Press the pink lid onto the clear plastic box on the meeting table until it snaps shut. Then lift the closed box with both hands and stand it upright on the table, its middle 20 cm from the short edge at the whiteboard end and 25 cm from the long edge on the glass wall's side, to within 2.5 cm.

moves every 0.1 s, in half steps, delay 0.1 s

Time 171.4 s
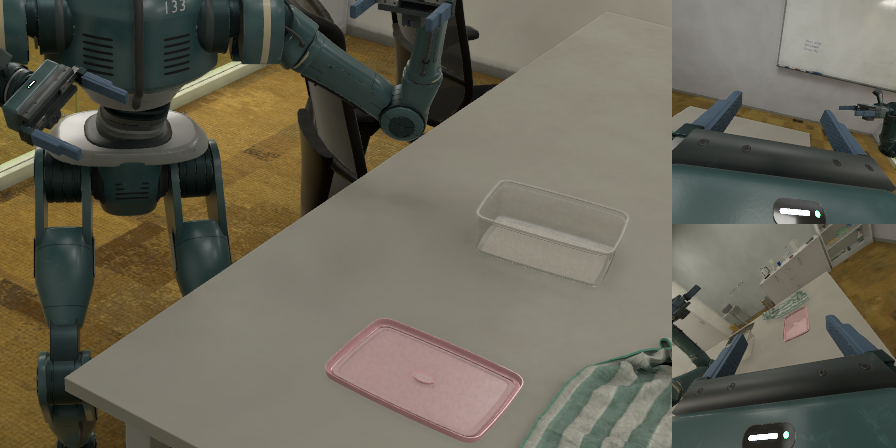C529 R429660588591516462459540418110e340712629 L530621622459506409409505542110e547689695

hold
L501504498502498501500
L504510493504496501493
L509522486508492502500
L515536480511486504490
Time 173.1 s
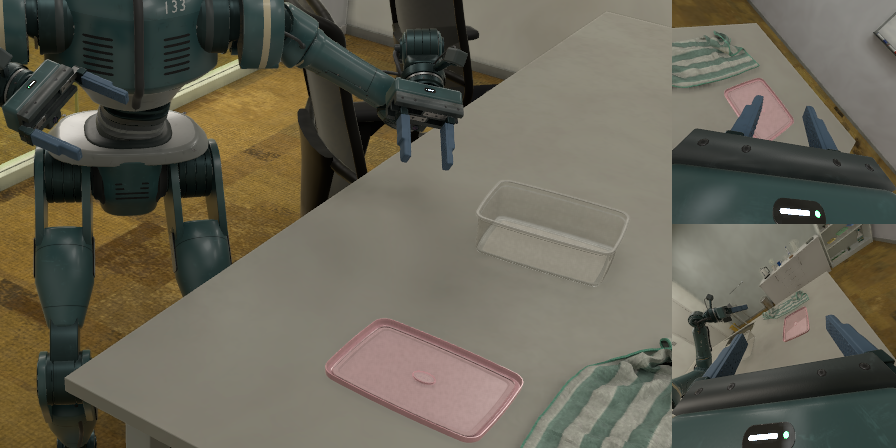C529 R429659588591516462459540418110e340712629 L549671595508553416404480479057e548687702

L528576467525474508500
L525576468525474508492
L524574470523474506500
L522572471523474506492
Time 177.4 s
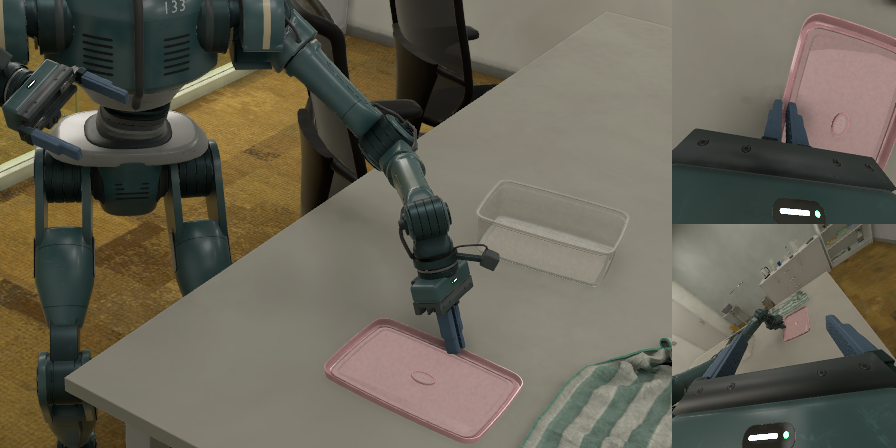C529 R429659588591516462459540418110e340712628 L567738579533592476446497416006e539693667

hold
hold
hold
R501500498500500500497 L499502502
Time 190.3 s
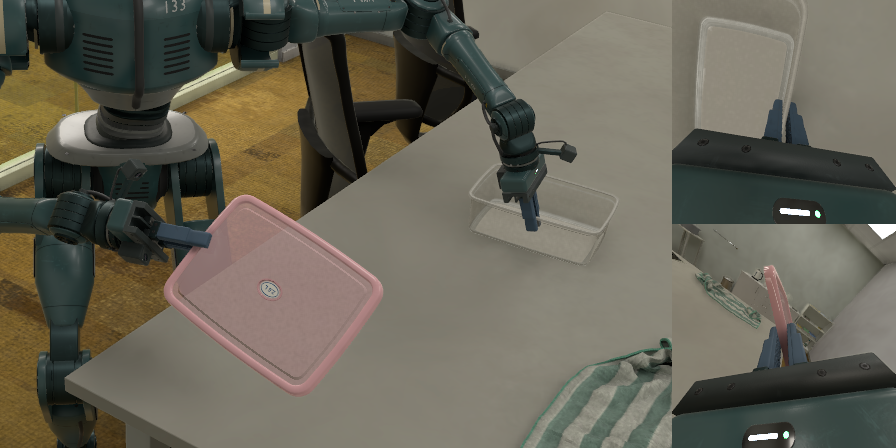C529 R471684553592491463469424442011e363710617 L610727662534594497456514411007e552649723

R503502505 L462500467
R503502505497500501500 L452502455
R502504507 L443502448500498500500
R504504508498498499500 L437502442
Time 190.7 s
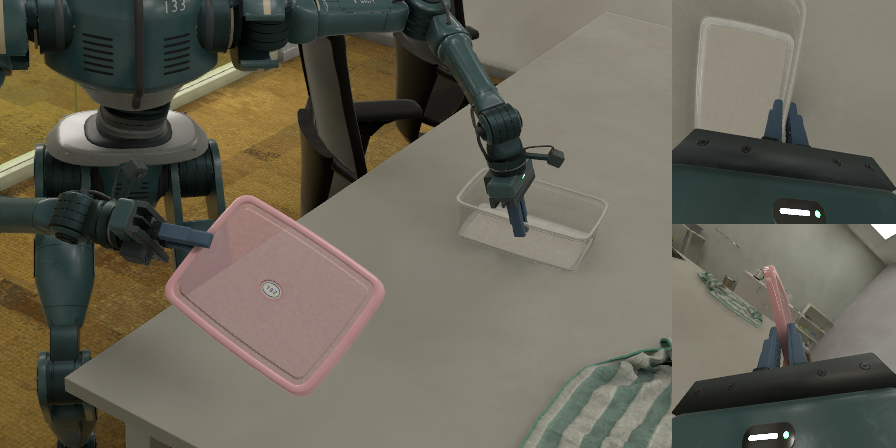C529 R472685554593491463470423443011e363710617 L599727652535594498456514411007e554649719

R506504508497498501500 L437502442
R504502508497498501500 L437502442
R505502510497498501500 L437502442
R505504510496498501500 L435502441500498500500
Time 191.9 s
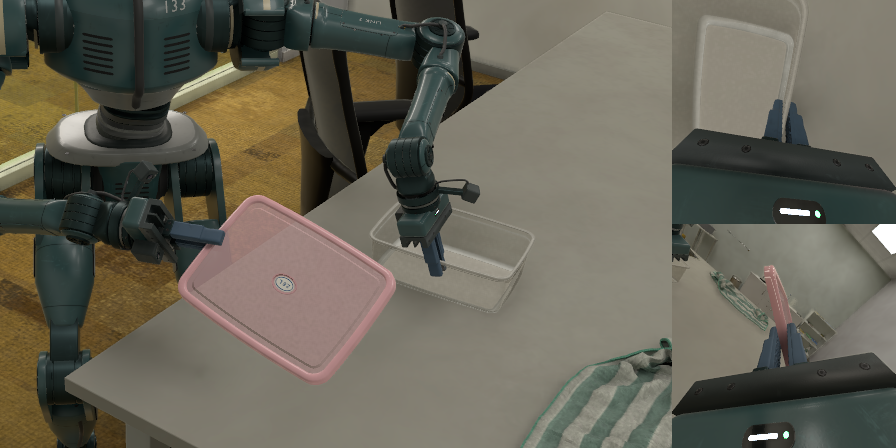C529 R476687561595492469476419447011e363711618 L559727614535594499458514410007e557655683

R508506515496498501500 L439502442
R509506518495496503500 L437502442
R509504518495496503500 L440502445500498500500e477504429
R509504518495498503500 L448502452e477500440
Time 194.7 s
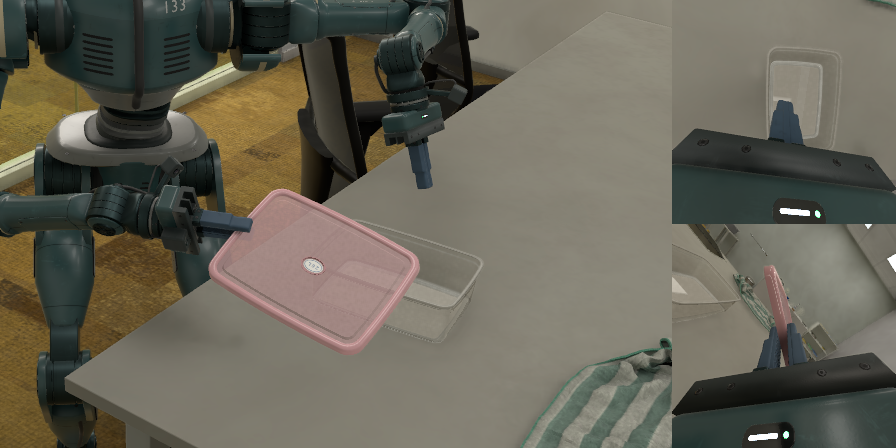C529 R484692578597495478486411457011e365714622 L554693630528591469439492421000e553650721

L502498501499500502500
L500500500
hold
R499500502
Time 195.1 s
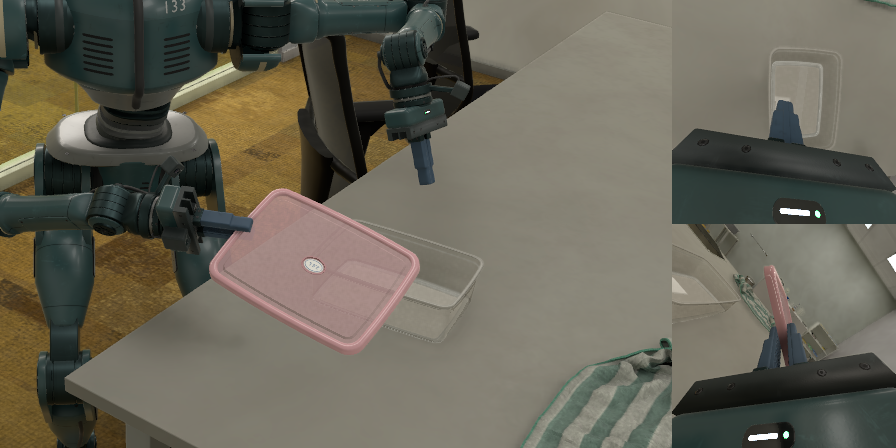C529 R484692578597495478486411457011e365714622 L554692631528591468439491421000e552650722

R504502508498498499500
R509502518496496501500
R517506533492496504500
R526508550490494505500
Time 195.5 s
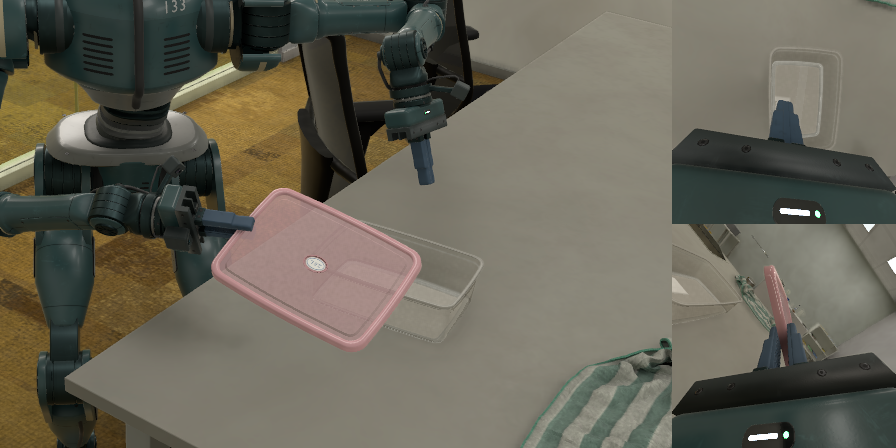C529 R485692581598495480487410459011e366715623 L554692631528591468439491421000e553650722

R533510566485494506500
R540512578483492507500
R544512584484490505500
R544514586483490507500
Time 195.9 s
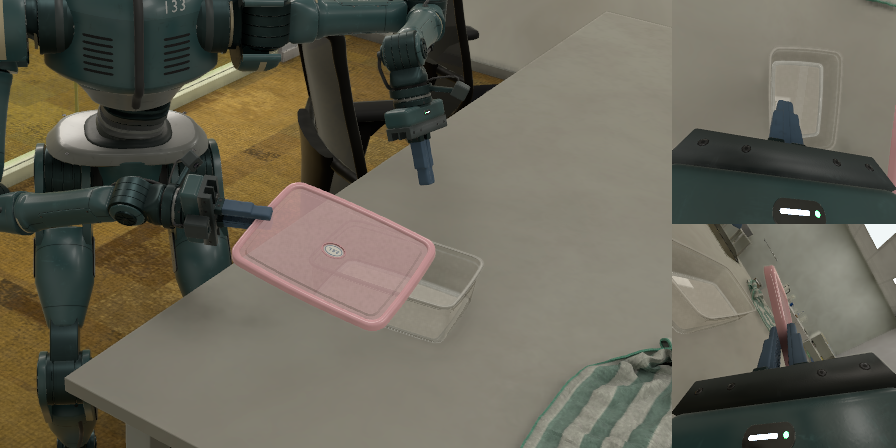C529 R493695596599498485494405469011e372719630 L554692631528591468439491421000e553650722

R544514586483492507500
R544514584481492506500
R543518581481492506500
R540524578481494506500
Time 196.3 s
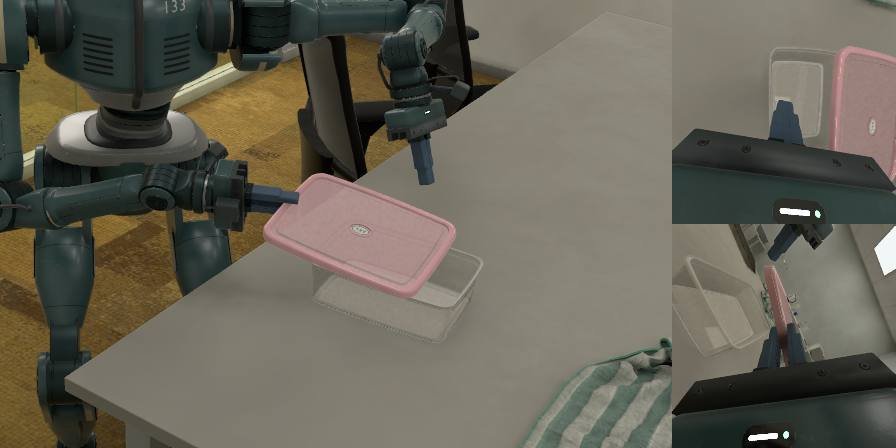C529 R503698615600502492500402482011e380722639 L554692631528591468439491421000e553650722

R535526566483496507500
R528526549485496506500
R517522531489496503500e506498500
R507514517493498502500e499496489
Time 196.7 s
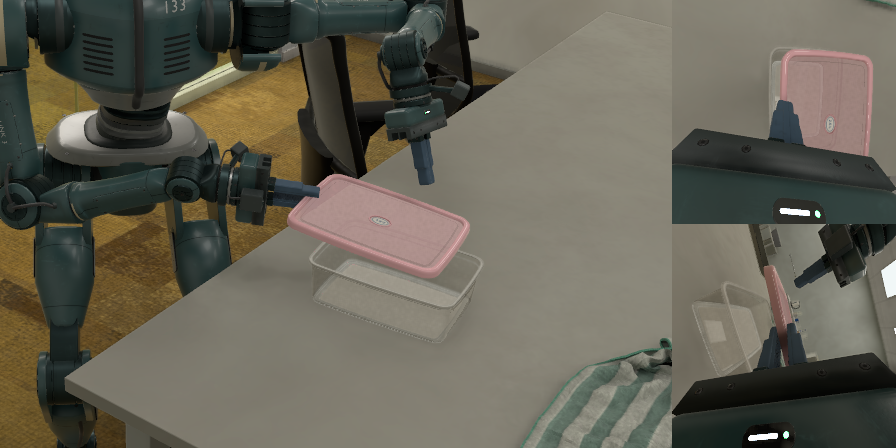C529 R510704629600505495505400495011e385723644 L554692631528591468439491421000e553650722

R502508507
hold
hold
R500500500
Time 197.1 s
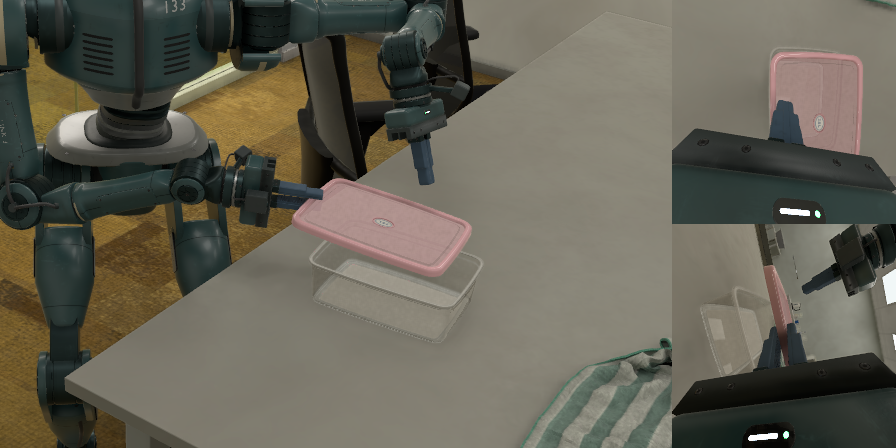C529 R510706630600506495506400497011e384723644 L554693631528591468439491421000e553650722

R500500500498500499500
hold
R500504500
R502510501
R503522503500502500500
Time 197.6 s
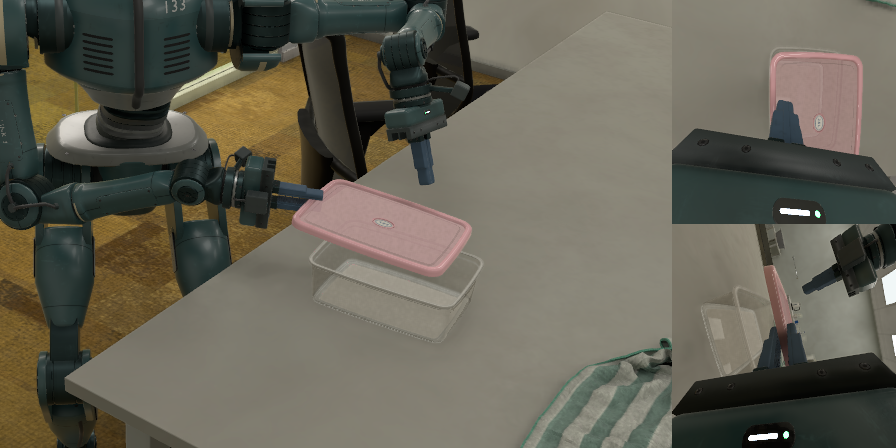C529 R511707630600506495506400497011e384723643 L554693631528591468439491421000e553650722

R505532504500504500500e496502505
R505536504e494500498
R501536503e494500498
R500532500
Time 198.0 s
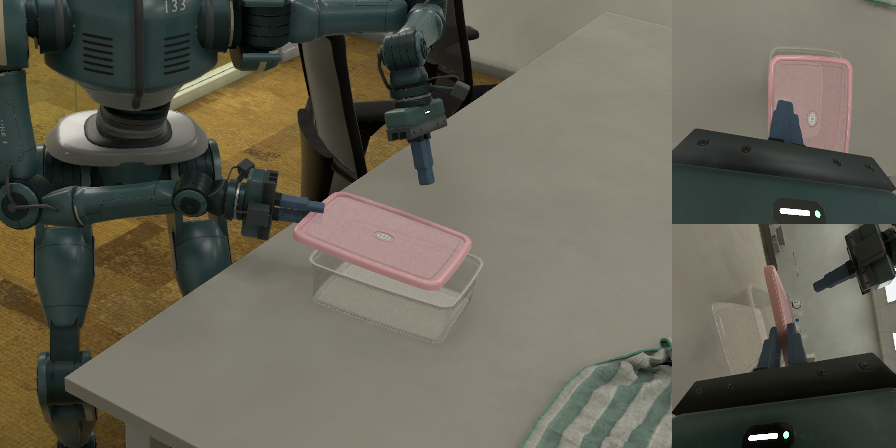C529 R511714631600506494506400497011e383723644 L554692631528591468439491421000e553650722

R500532500
R500528500
R500524500
R500518500501500504524
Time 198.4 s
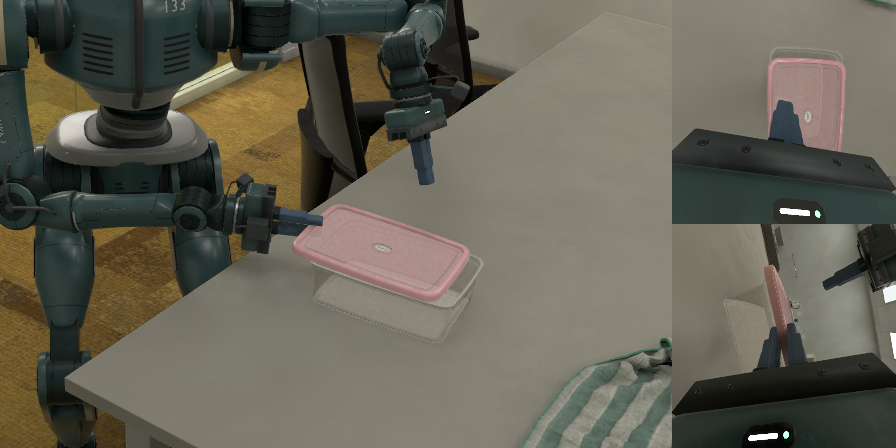C529 R511720631600504494504400499012e382723643 L554692631528591468439491421000e553650722

R500512500
hold
hold
hold
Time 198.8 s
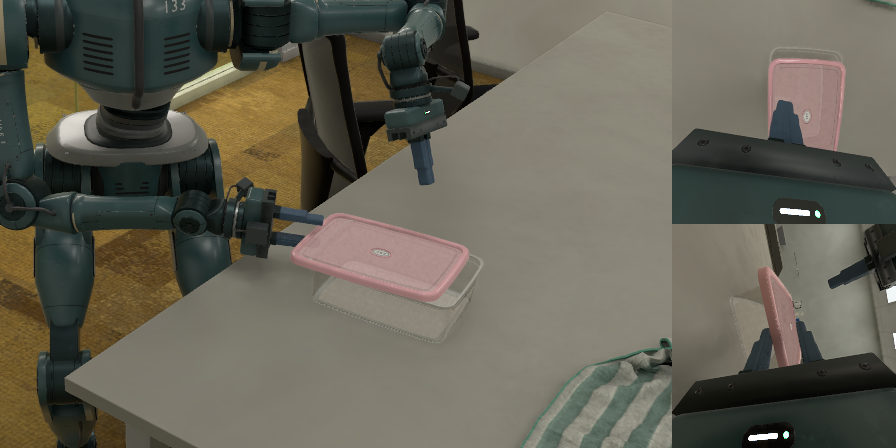C529 R511721631600506494506400498035e382723643 L554692631528591468439491421000e553650722

hold
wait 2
R497500501
R491500503
R480502508
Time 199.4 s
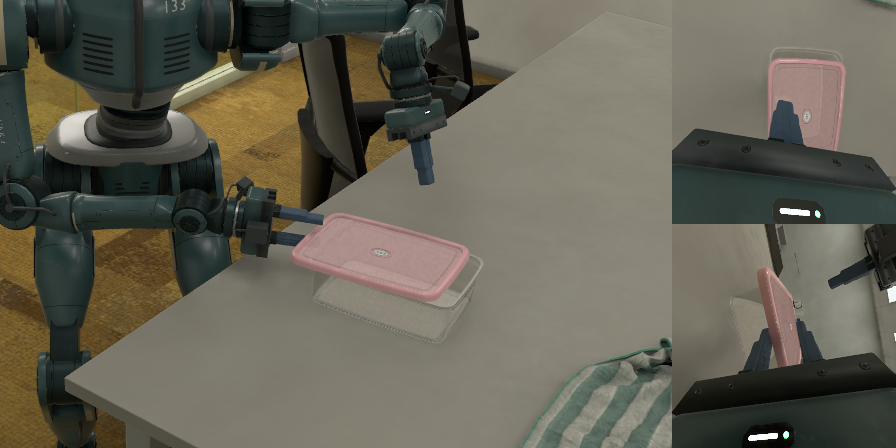C529 R511721631600506494506400498035e381723644 L554693631528591468439491421000e553650722

R472502514
R470502513
R478502510
R487502506
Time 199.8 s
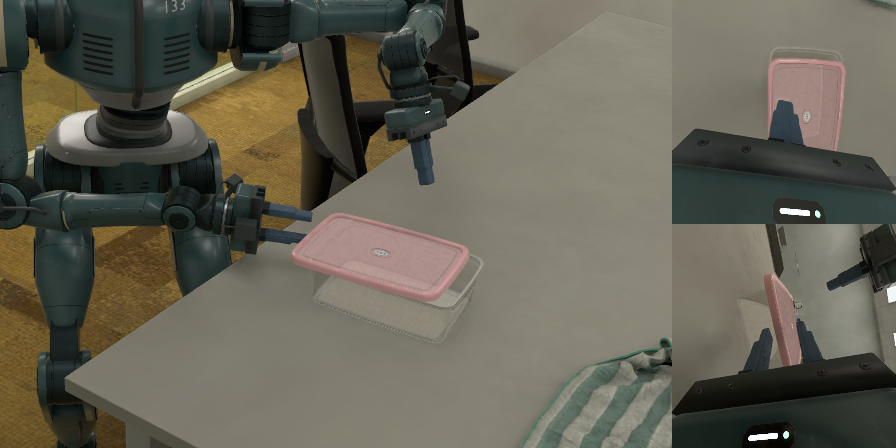C529 R505722634600507494506400498035e376725647 L554692631528591468439491421000e553650722

hold
hold
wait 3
R500502500
hold
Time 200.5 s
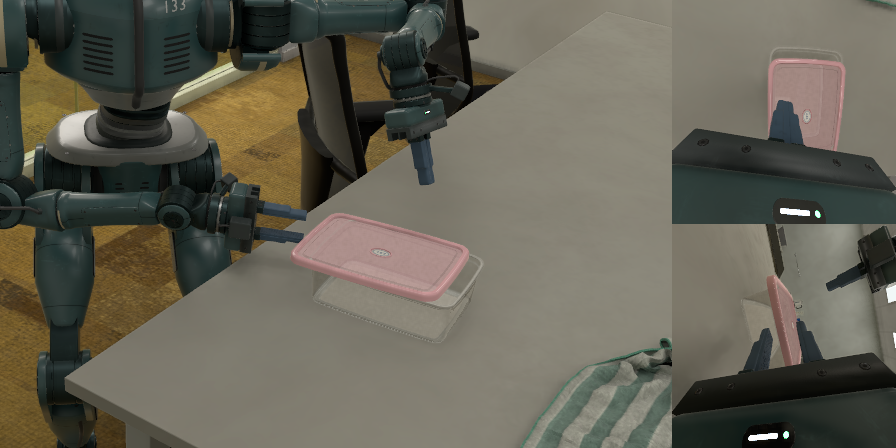C529 R504722635600506494506400498035e375725647 L554692631528591468439491421000e553650722

hold
hold
R500488500 L499502497
R500476500 L497504495
R503476499 L496508492
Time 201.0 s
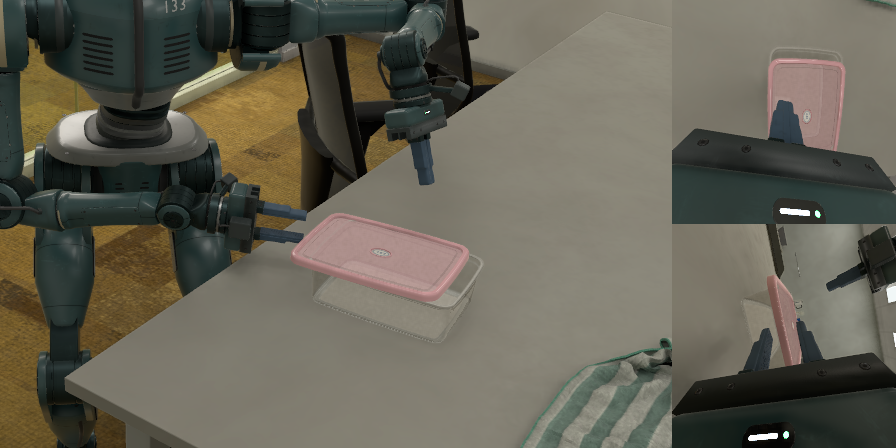C529 R504719635600506494506400498035e376725647 L554693630528591468439491421000e553650721

R508486496e509498492 L495510490
R517494493e517496487 L492514487
R525498489 L490520484
R527500488 L488524479
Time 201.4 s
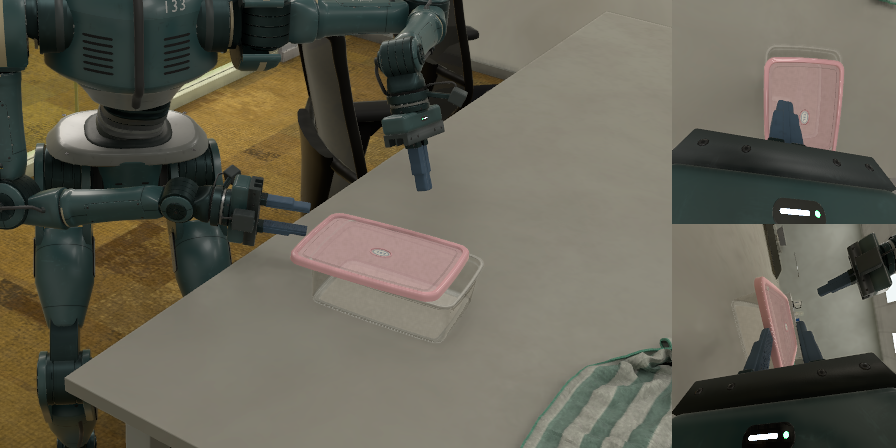C529 R507717633600506494506400498035e379724645 L552695628528591468439491421000e554650718

R527500488 L485526476500498500500
R523500487 L483530474
R521500488 L482532471
R518500491 L484530472
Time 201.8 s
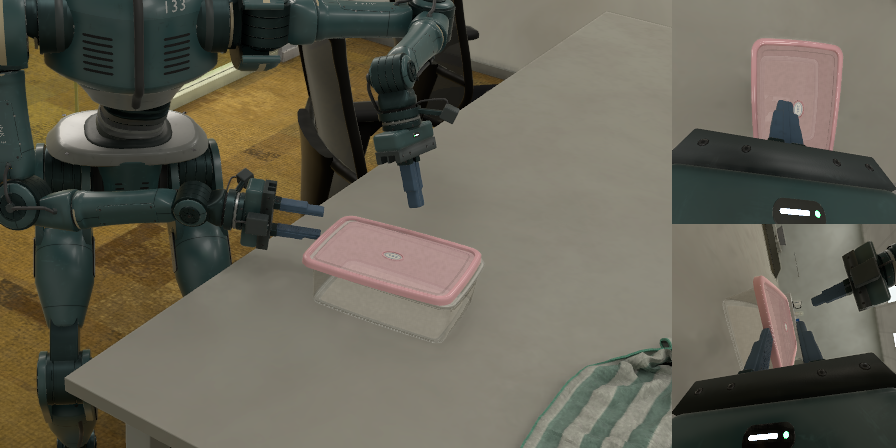C529 R512717630600506494506400498035e384722642 L549702622528591469440491420000e556650710

R515500494 L485528474
L486524479
R500500500 L489520482
R488502505 L492516485500498500500
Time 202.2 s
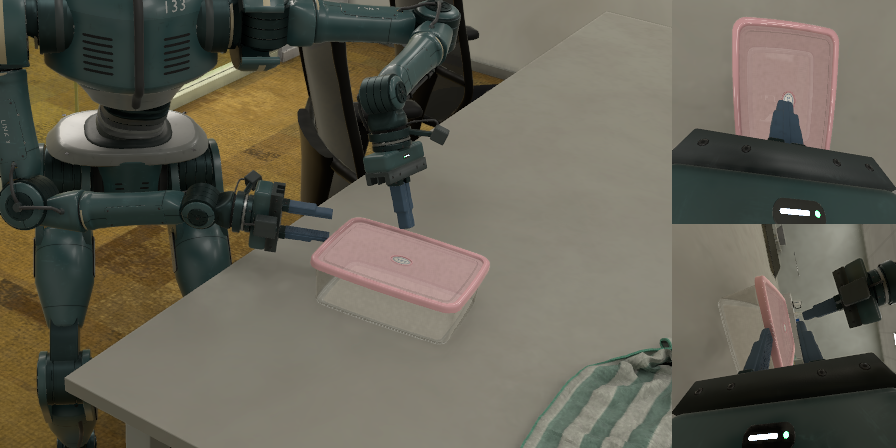C529 R515717630600506494506400498035e386722642 L546708617528591469440491421000e557651703

R478502510 L493512489
R477500512 L496508494
R482500509 L497504495
R490500505 L499502497
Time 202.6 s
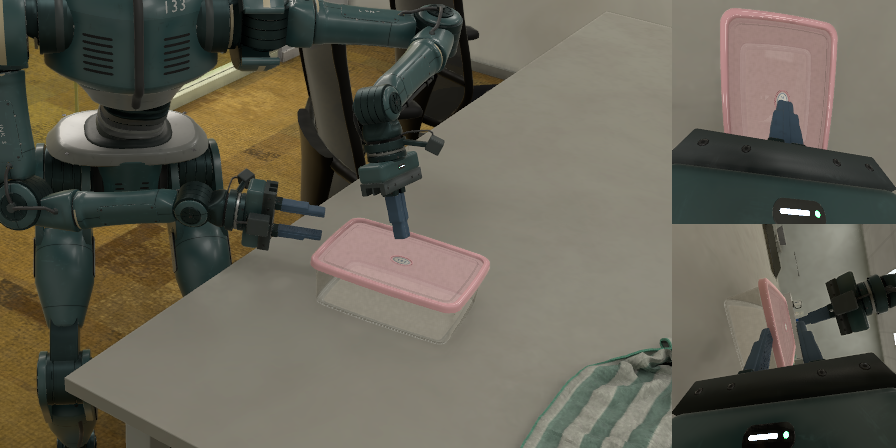C529 R511717632600507494506400498035e382723644 L545710614528591469441491420000e557652701

hold
hold
hold
L501510498
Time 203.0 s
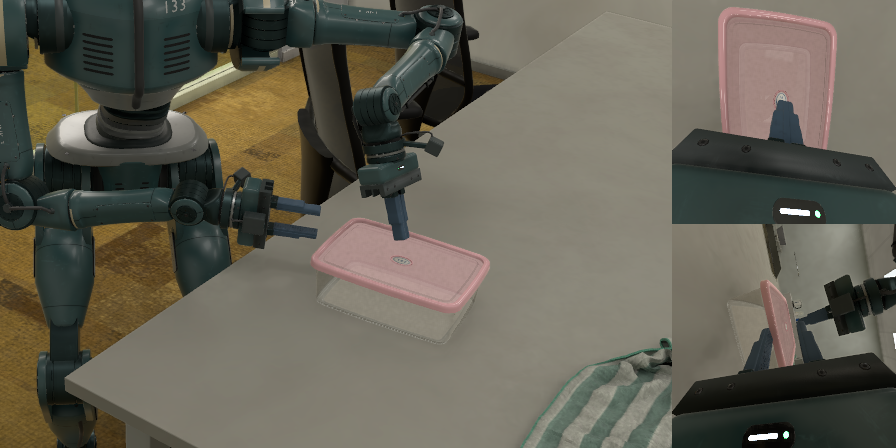C529 R510717632600506494506400498035e381724644 L545710614528591469441491420000e557652701

L503522497
L503530497
L503534497
L501530496
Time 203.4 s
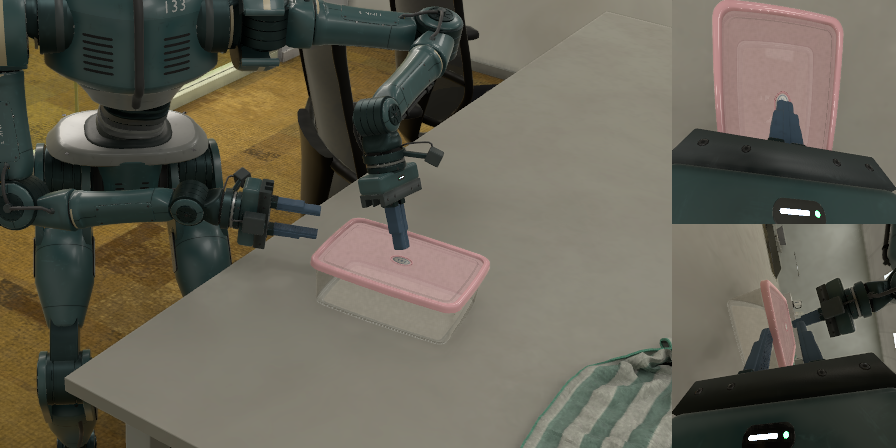C529 R510717632600506494506400498035e381724644 L545716614528591469441491420000e557653699

L501522498
L500518500
L502522501
L502528501
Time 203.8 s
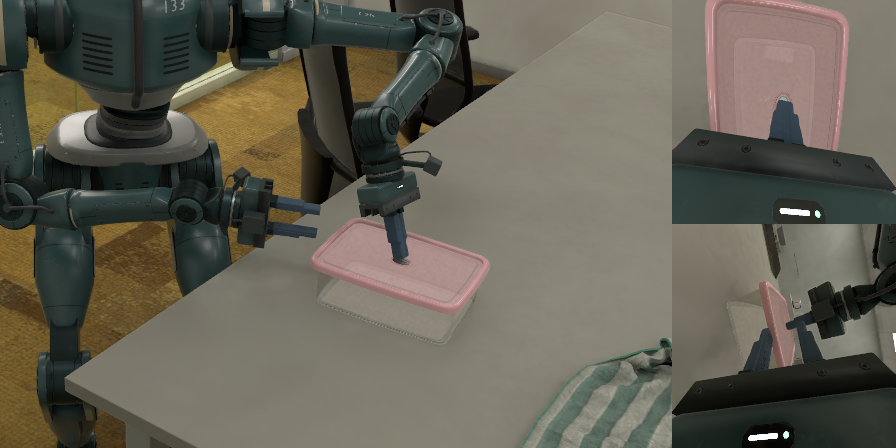C529 R510717632600506494506400498035e381723644 L545718613529590468441491420000e557653699

L502534501e502500492
Le501498492
hold
hold
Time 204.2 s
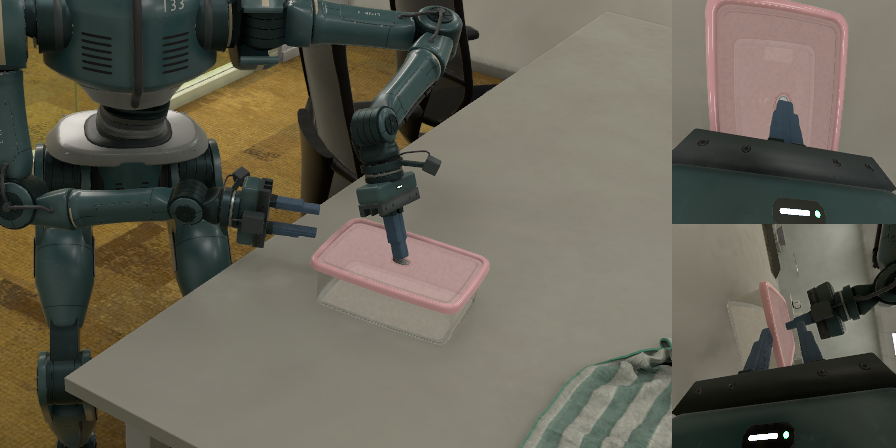C529 R509717632600506494506400498035e381723644 L545718613530590467440491420000e557652698

R503502497
R501502496 L502530501
R495498496 L506510502
R489496496502500501500 L513488504
R484496493508502502500e487506513 L530468510500502500500
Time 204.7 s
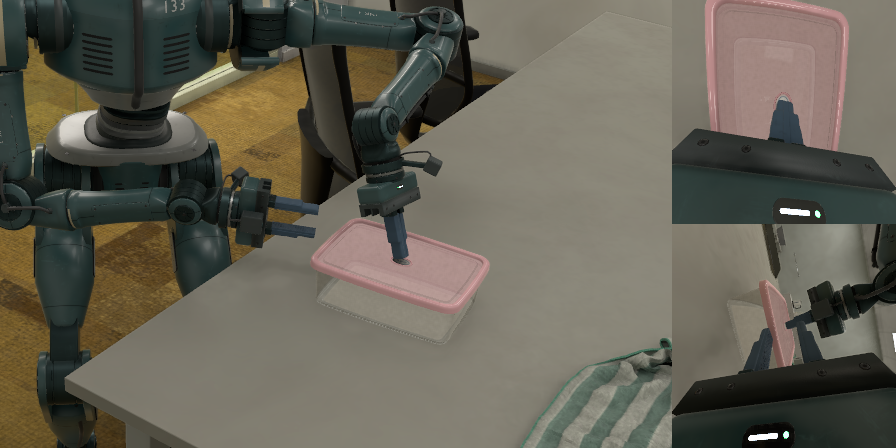C529 R508717631600506494506400497035e380724644 L547718614528591469441491420000e557652699

R480496489514502502500e489506515 L541456511498508499500
R482498486520500504500e490502511 L545458510497518497500
R482502484523500506500 L546466507495528496510
R485502482527500507500 L544474508495534496508
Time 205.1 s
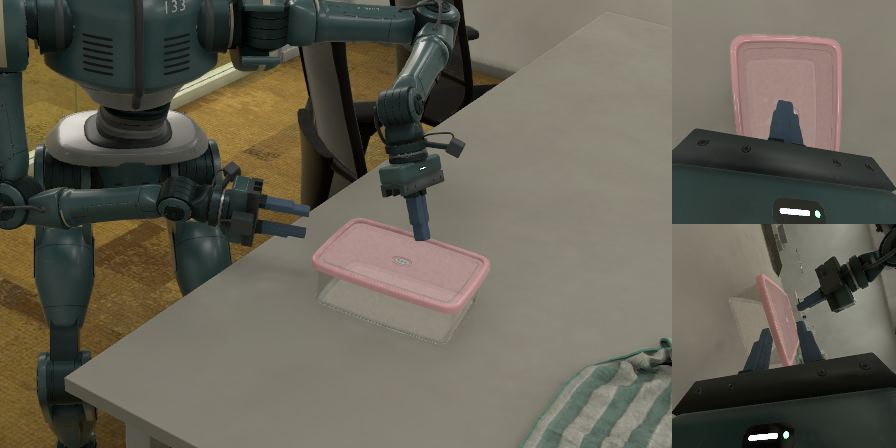C529 R504716629599511494510402483035e377725647 L556709616526589463430491429003e556651710

R485504480529500507500 L542482507495534496509
R488504479529500507500 L540486507495534496500
R488504479529502507500 L538490506494536498505
R489504482529502507500 L536494505494536498500
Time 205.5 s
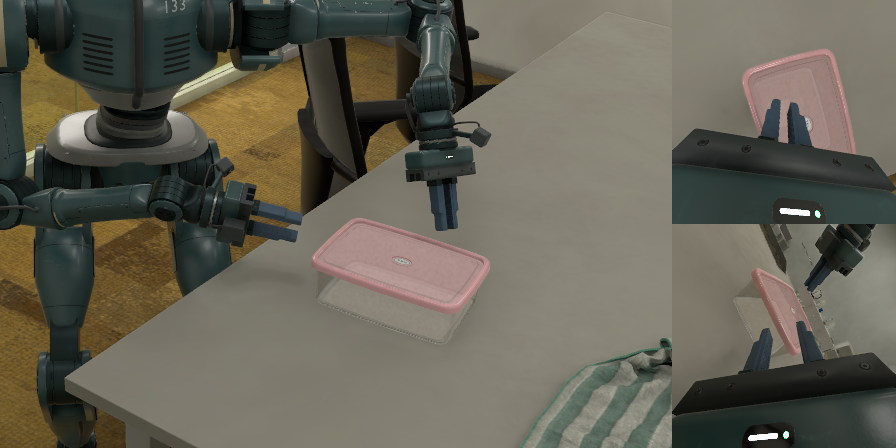C529 R501717624598518497515409462035e377724645 L565705618516587454414490450016e554650718

R491506482529500507497 L534496505495534496504
R494506481529500507500 L532500506494534498500
R494508481529500507500 L534502507492534498504
R494508481529502507500 L534504507492536498500
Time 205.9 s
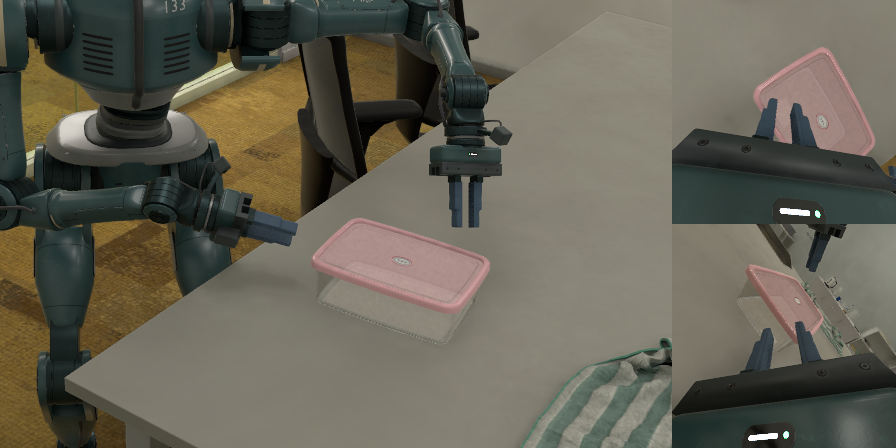C529 R499718620597524501520421442032e377724643 L573705619505585447404490474024e553650721

R495508482529502507500 L530506505494536498505
R497508484529500507500 L528508505492534499500
R497508484527500507500 L528508505492534499505
R497508482527500507500e512498495 L530510505492536499500
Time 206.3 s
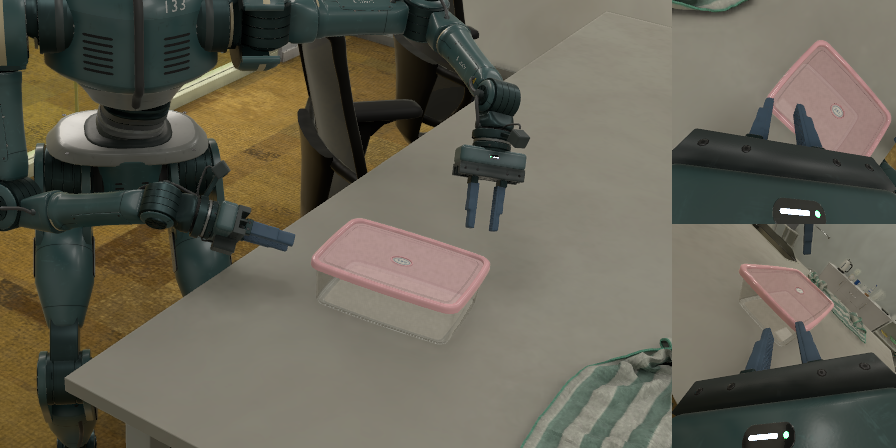C529 R498720616596529506523437426032e379723641 L579707621491582443400490501034e553650720

R499508483529500507500 L528516505492536499505
R501508485529502507500 L526518504492534499500
R501510484529502507500 L523520506491534501506
R503512484529500507500 L522522505489534501500
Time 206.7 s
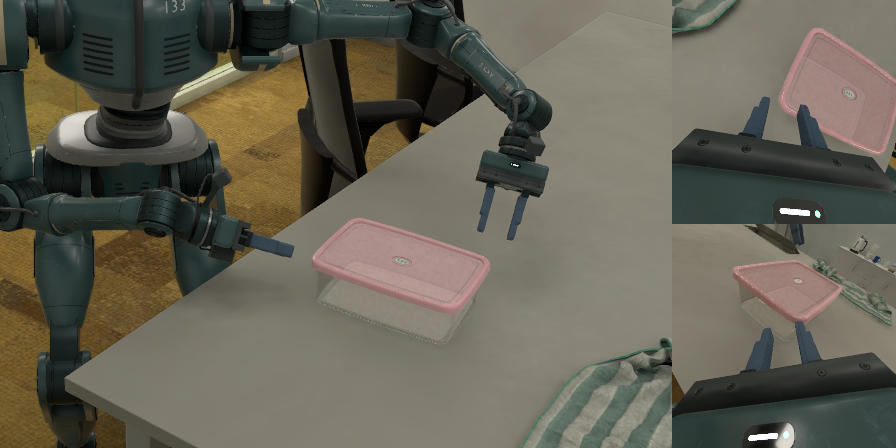C529 R498722613594532512526457413032e382722640 L585710622475578443404490528045e555651713

R505512485529500507500 L522526505487534500505
R506512487529500507500 L518530504487532502500
R508512488527500507500 L512536502487532502500
R510512489527500507500 L504542501487532502500
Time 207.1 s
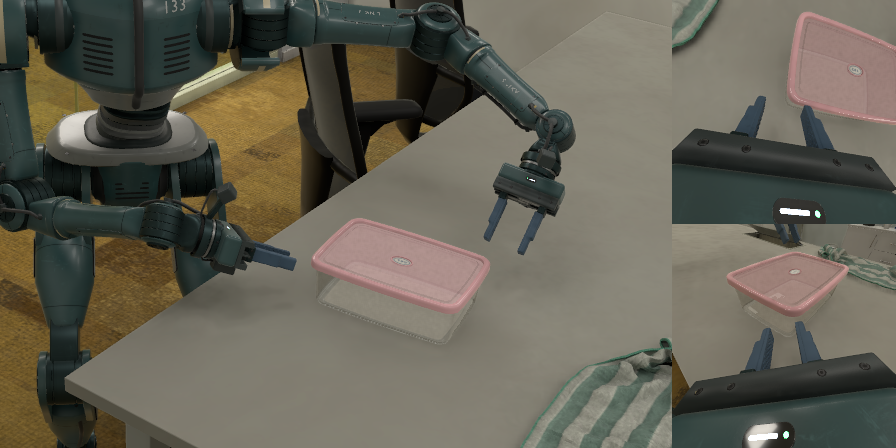C529 R500725609592534520528481406032e386720637 L589718623458571444416494555050e557653701

R513514492527500507500 L496548499484530503500e498526430
R515514492522502505500 L484550497485524501500e496526446
R516512497515502505500 L475546492487518500500
R513510500511500504500 L477536494491510501500
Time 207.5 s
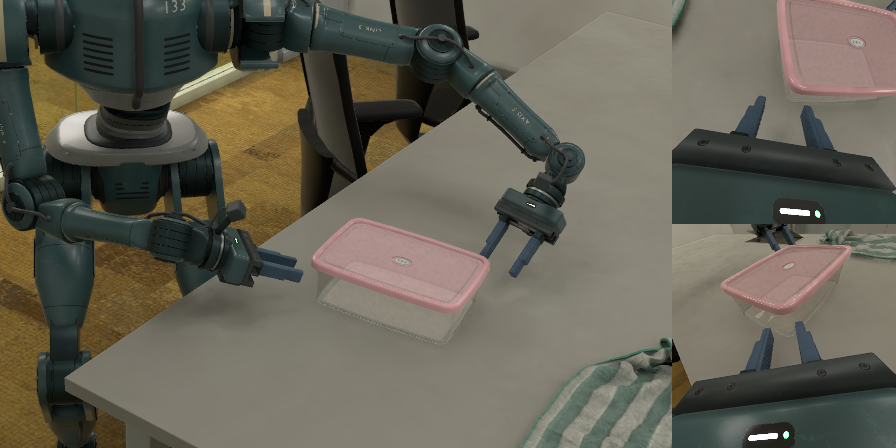C529 R503728608591534525527498404032e390718635 L585729622448565445427499568050e557659689

R508506501508500502500 L482522496496506501500
R504502499 L490508499
R502502501500500500500 L496502499500500500500
R500500500 L502500501
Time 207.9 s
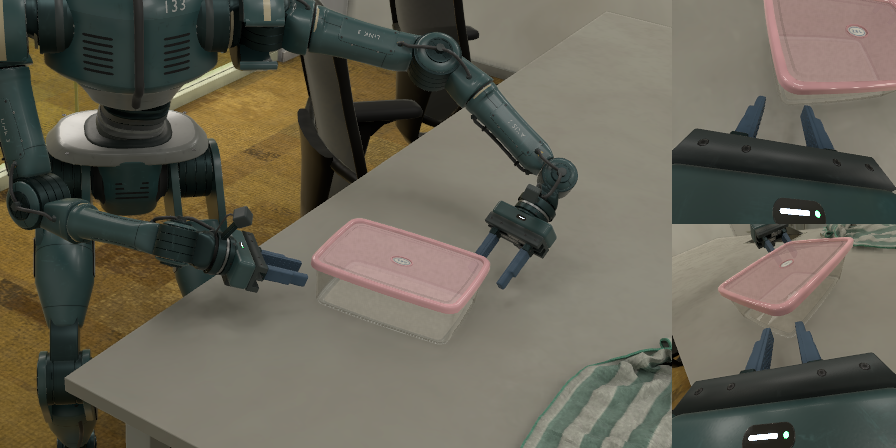C529 R504728608590534526527500404032e392717635 L583730621447564445428500570050e557661688

hold
hold
hold
R510504501 L492498499
R520506502 L484498499
